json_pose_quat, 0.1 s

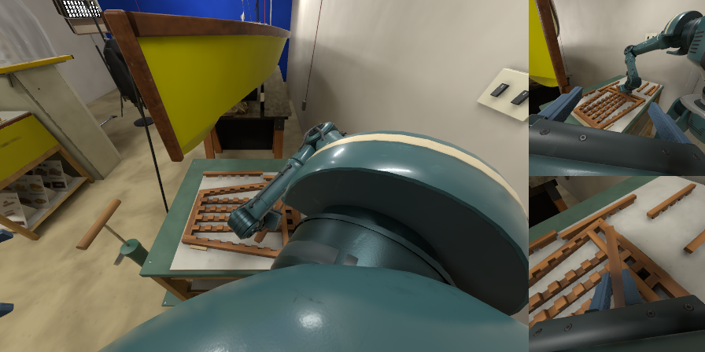R 273 -382 93, 5 -76 -65, -99 -13 8, 19. L 446 97 335, -25 -97 -7, -94 26 -21, 110. Base. Head -53 43. Camera 79 -66 613, 44 -58 -69, -80 -60 0
{"right": {"position": [0.273, -0.382, 0.093], "rotation": [0.303, 0.692, -0.587, 0.291], "gripper": 0.019}, "left": {"position": [0.446, 0.097, 0.335], "rotation": [0.492, 0.386, -0.621, 0.473], "gripper": 0.110}, "base": [0.000, 0.000, 0.000], "head": [-0.926, 0.758]}

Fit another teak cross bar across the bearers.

{"right": {"position": [0.325, -0.357, 0.093], "rotation": [0.277, 0.741, -0.525, 0.314], "gripper": 0.000}}
